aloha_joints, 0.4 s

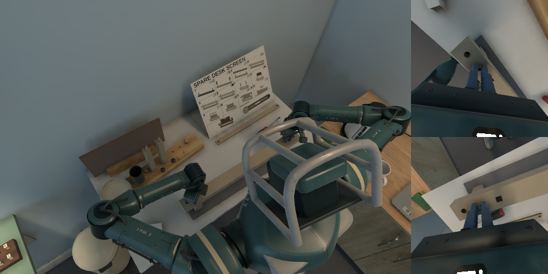R joints 18 87 -37 128 -104 77 50, 305 -359 137, 0 0 -100, 16 99 0, 10. L joints 88 37 -108 128 -104 76 -51, 314 111 138, 1 0 -100, 60 -80 0, 9. Torso joints 484. Base. Camera -21 291 1220, 42 -29 -86, -56 -83 0
[1.532, 0.649, -1.882, 2.234, -1.812, 1.329, -0.882, 0.08, 0.311, 1.514, -0.638, 2.238, -1.817, 1.351, 0.877, 0.09, 0.484, 0.000, 0.000, 0.000]

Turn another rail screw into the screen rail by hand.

[1.598, 0.625, -1.947, 2.232, -1.782, 1.278, -1.769, 0.00, 0.295, 1.525, -0.622, 2.243, -1.817, 1.341, 1.777, 0.00, 0.483, 0.000, 0.000, 0.000]
